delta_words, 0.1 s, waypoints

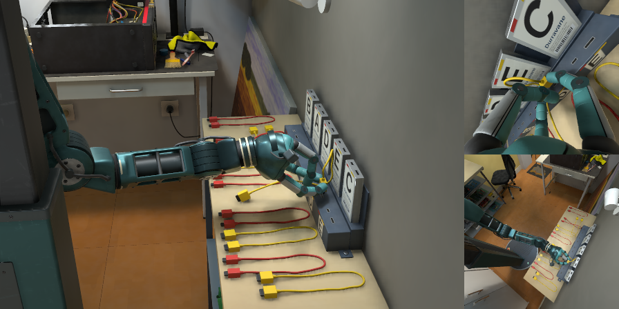R 180 601 999, 86 50 8, -50 87 -4, 22, tips 0 22 124, 16 9 151, -15 8 151. Base. Camera 688, 0 48 88, 100 0 0

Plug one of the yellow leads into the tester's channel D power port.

R right 1 down 1 tipaway 0 close 14t500500499i479487487m521487487 B500500500
